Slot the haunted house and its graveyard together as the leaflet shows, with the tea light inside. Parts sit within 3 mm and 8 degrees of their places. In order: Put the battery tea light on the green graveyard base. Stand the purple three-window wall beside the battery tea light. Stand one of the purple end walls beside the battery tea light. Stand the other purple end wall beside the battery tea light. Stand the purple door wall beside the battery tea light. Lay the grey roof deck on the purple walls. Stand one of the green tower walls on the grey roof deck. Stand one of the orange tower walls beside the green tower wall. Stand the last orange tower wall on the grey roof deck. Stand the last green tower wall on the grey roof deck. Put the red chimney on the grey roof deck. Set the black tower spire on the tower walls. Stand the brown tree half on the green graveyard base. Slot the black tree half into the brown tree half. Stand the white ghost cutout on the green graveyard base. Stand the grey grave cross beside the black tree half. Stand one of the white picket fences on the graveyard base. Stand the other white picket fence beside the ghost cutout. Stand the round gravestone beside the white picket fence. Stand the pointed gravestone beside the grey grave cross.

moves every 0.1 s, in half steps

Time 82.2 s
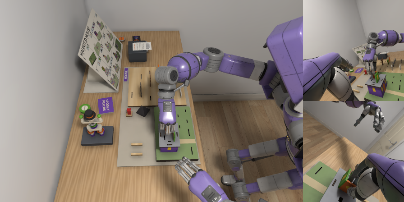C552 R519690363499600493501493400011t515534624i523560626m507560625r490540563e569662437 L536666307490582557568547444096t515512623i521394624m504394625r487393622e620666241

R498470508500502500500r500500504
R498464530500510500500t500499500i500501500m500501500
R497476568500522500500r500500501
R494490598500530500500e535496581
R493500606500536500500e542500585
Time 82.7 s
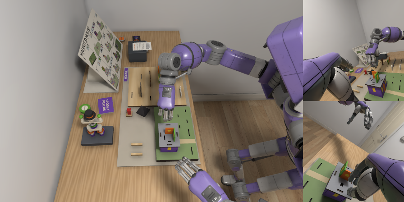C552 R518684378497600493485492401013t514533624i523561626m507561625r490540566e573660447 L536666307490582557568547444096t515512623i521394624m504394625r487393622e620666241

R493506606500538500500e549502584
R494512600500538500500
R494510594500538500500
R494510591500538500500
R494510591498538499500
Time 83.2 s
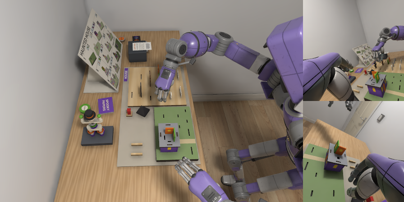C552 R516686404495600494451492413013t514533624i523561626m507561625r490540566e586661466 L536666307490582557568547444096t515512623i521394624m504394625r487393622e620666241

R495512589498538499500e548500547
R495514589500540500500
R495514588502538501500
R494514587500538500500
R494514587500538500500
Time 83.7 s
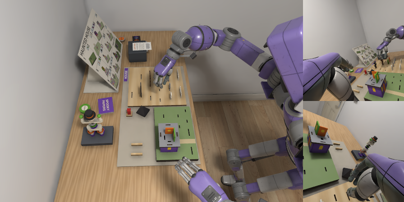C552 R514690427493600495424491435013t514533624i523561626m507561625r490540566e598662477 L536666307490582557568547444096t515512623i521394624m504394625r487393622e620665241

R494516587500538500500
R495518589500538500500
R495518589500538500500e536500521
R494518591500540500500e536500518
R493520593500538500500e528504515
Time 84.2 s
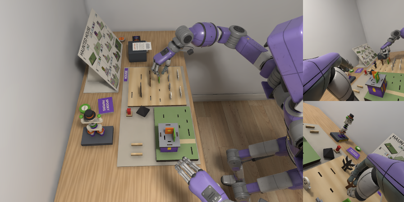C552 R513695451492600497406491466013t514533624i523561626m507561625r490540566e608663482 L536666307490582557568547444096t515512623i521394624m504394625r487393622e620665241

R493524597500538500500e525502513
R493526597502536501500
R494524591502532501500
R495528576500526500500
R497528559500520500500
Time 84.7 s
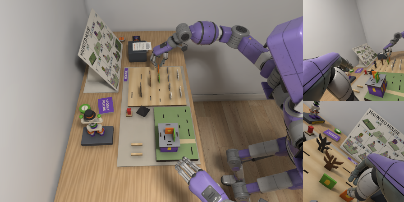C552 R511701473491600499401491492013t514533624i523561626m507561625r490540566e612665485 L536666307490582557568547444096t515512623i521394624m504394625r487393622e620666241

R499522533500512500500
hold
R499502502502502501500
hold
R500500500
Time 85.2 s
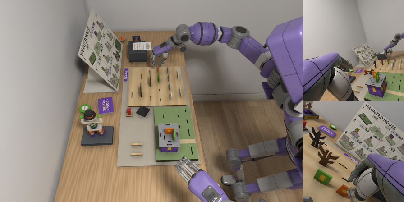C552 R511704477491600500400491498013t514533624i523561626m507561625r490540566e613666485 L536666307490582557568547444096t515512623i521394624m504394625r487393622e620666241

R502506501
R502516501
R502522501t501505500i500495500m500495500
R500522500
R500514500t500505500i500494500m500494500
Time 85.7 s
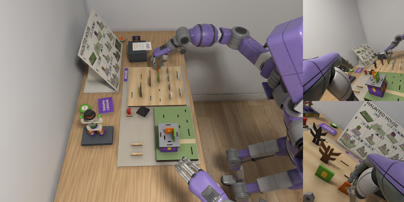C552 R511708477491600500400491498006t515536624i524557626m507557626r490540566e613667485 L536666307490582557568547444096t515512623i521394624m504394625r487393622e620666241

Rt500505500i500494500m500494500
Rt500505500i500494500m500494500
Rt500503499i500498499m499498499
R500502500t501509496i499497497m499497497r500500498
Rt502514494i498495496m499495496r500500497
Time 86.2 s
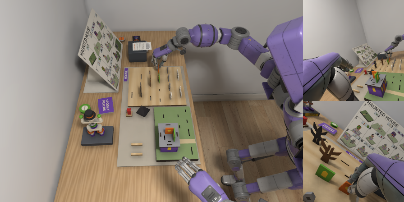C552 R511708477491600500400491498000t515538624i524553626m506554625r490540565e614667485 L536666307490582557568547444096t515512623i521394624m504394625r487393622e620666241

Rr500500497
Ri498493497m500494497r500500497
Rr500500497
Rr500500497
Rr500500497
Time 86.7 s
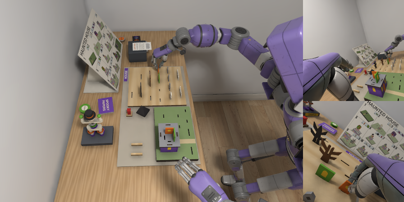C552 R511708477491600500400491498000t515540624i523554625m507554625r490540560e614667485 L536666307490582557568547444096t515512623i521394624m504394625r487393622e620666241

hold
R501488498r500501498
R499466497500498500500
R497442485500490500500
R490424463500482500500t501512496r500501499
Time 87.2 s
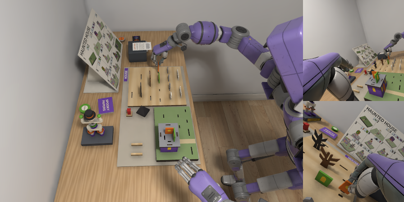C552 R511700475491600500401491493000t515540624i523554625m507554625r490541557e613666485 L536666307490582557568547444096t515512623i521394624m504394625r487393622e620666241

R485424438500474500500
R479432419500470500500e459474479
R476446407500468500500i499493498r499501499e453474474
R475454400500468500500e448476469
R478464399498466499500
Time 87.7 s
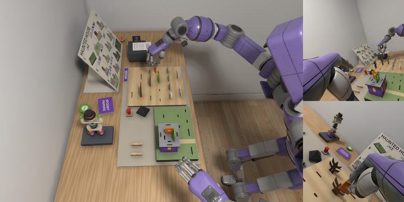C552 R505684452492600497406491466000t515539624i524553626m507554625r489543556e602660479 L536666307490582557568547444096t515512623i521394624m504394625r487393622e620665241

R478470394498464499500
R480476395500464500500
R480478391500462500500
R482482392500462500500
R482484390500462500500e448486444
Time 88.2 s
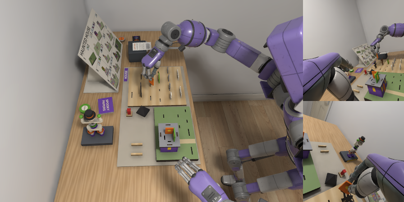C552 R500679424493600495423492436000t515539624i524553626m507554625r489543556e587657467 L536666307490582557568547444096t515512623i521394624m504394625r487393622e620665241

R484488391499462502500e447488437
R487488390499460502500e450492431
R490494392500460500500e451492425
R491496390500462500500e454492418
R498498386500462500500e460492416
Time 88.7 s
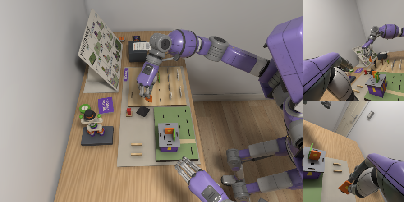C552 R497676395496600492450491414000t515539624i524553626m507554625r489543556e574655447 L536666307490582557568547444096t515512623i521394624m504394625r487393622e620665241

R500502390500464500500
R507504386500464500500
R515510388500464500500
R525516394500466500500
R539520403500468500500
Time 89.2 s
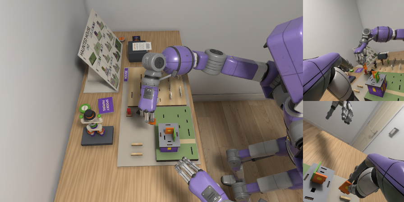C552 R501679366499600492481491402000t515539624i524553626m507554625r489543556e567654425 L536666307490582557568547444096t515512623i521394624m504394625r487393622e620665241

R554526417500470500500e496514482
R566530437499474502500
R565528461500480500500
R554524483500486500500
R536516496498492499500
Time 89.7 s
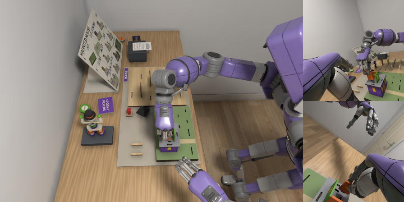C552 R516686354499600492500492400000t515539624i524553626m507554625r489543556e567660427 L536666307490582557568547444096t515512623i521394624m504394625r487393622e620666241

hold
Rt502513496i498493497
R500500500
hold
R503500499
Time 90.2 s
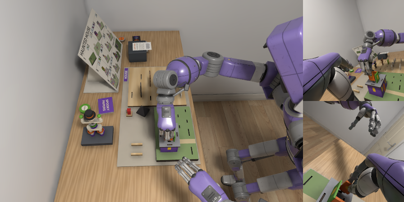C552 R518686354500600491501491400000t515539624i524553625m507554625r489543556e567661428 L536666307490582557568547444096t515512623i521394624m504394625r487393622e620666241

R505502498502500501500
R507504499
R507504499
R505504498
R503506499
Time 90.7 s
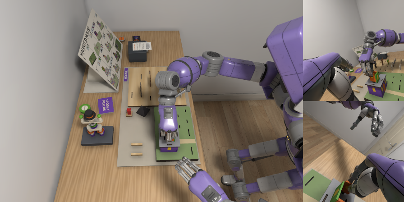C552 R519687353499600492501492400000t515539624i524554625m507554625r489543556e567661429 L536666307490582557568547444096t515512623i521394624m504394625r487393622e620666241

R500506500
R499506502
R500504500
R500506500
R500506500
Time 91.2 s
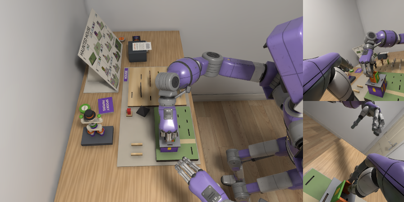C552 R519688353499600492501492400000t515539624i524554625m507554625r489543556e567662430 L536666307490582557568547444096t515512623i521394624m504394625r487393622e620666241

R500506500
R500504500
hold
hold
R500502500502500501500t502510497i499495498m499495498
Rt501503499i500498499m500498499
